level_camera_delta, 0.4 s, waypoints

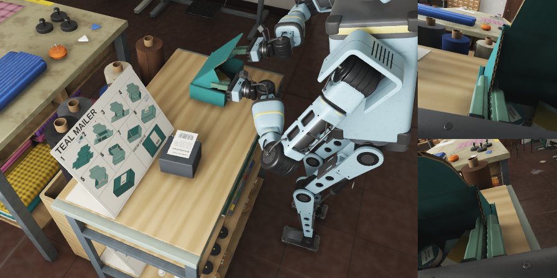R 106 944 1329, -88 31 36, 37 0 93, 3. L 22 964 1138, -91 14 39, 40 1 92, 2. Base. Camera 1895, 0 75 66, 100 0 0

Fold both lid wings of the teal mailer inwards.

R502500498500500500515 L500501501499501500498 B500500500
